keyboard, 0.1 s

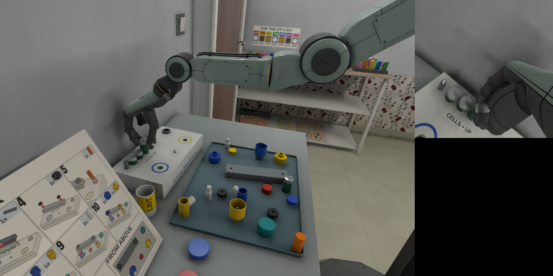R -186 388 674, 0 100 0, -97 0 23, 17, tips 19 36 149, 31 72 150, 8 74 150, -14 52 67. Base. Camera 1291, 2 49 87, 100 -4 0

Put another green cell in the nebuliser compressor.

> a1 f5 x15
